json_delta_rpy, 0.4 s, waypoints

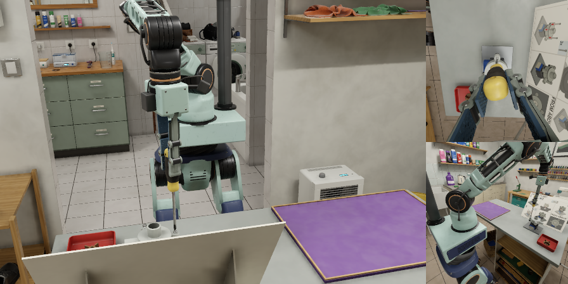R 589 -160 280, 0 0 -100, 96 29 0, 31. Base. Camera 1452 -251 636, -92 20 -34, 22 97 -2

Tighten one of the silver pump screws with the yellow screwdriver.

{"arm": {"position": {"x": 0.0, "y": 0.0, "z": -8.0}, "rotation": {"roll": 0.1, "pitch": 0.0, "yaw": 9.6}, "grip": 0.00}, "base": {"forward": -0.1, "left": -0.3, "turn_left": 0.0}}
